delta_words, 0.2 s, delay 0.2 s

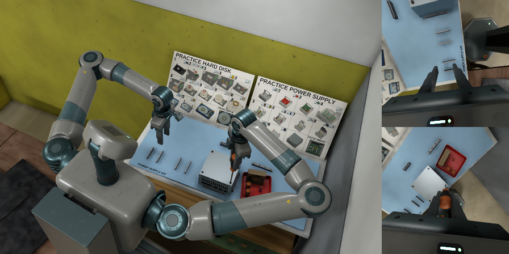R 219 1245 825, 0 100 0, 23 0 -97, 29. L -72 1337 1014, 0 100 0, -44 0 -90, 48. Base. Camera 1496, 3 78 63, 100 -4 0

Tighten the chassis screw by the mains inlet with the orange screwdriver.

R right 1 up 11 away 1 ccw 2 close 29 L right 0 B500500500
